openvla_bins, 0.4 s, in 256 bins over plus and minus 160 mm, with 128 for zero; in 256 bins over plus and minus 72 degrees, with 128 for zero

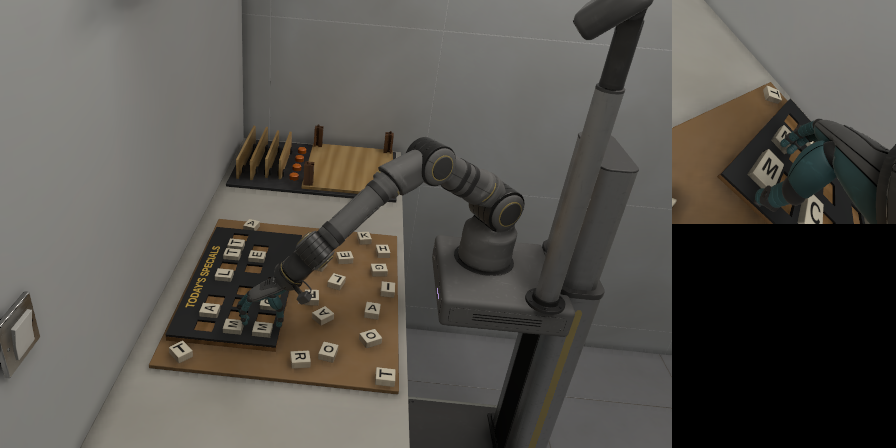R -161 211 1333, -6 86 51, -100 -9 3, 61, tips 13 2 104, 18 76 105, 3 76 105. Base. Camera 939, 6 -85 -52

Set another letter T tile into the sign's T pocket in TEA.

168 131 110 128 129 129 205 128 128 128 128 128 128 129 127 128 128 128 128
